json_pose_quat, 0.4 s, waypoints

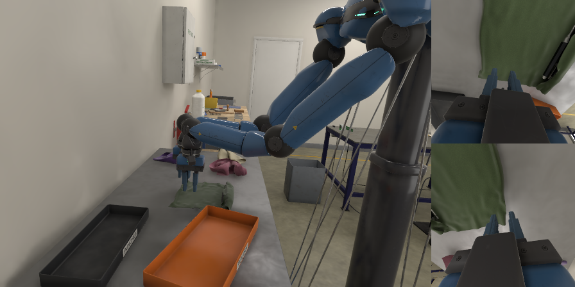R 615 -190 50, 0 0 -100, 100 -3 0, 26. L 568 -41 58, -1 1 -100, -100 2 1, 26. Base. Camera 442 892 469, 4 -97 -24, -100 -6 5
{"right": {"position": [0.615, -0.190, 0.050], "rotation": [0.002, 0.716, 0.698, 0.000], "gripper": 0.026}, "left": {"position": [0.568, -0.041, 0.058], "rotation": [0.001, -0.698, 0.716, 0.005], "gripper": 0.026}, "base": [0.000, 0.000, 0.000]}

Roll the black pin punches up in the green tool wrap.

{"right": {"position": [0.616, -0.172, 0.031]}, "left": {"position": [0.618, -0.036, 0.031], "rotation": [0.001, -0.698, 0.716, 0.001]}}
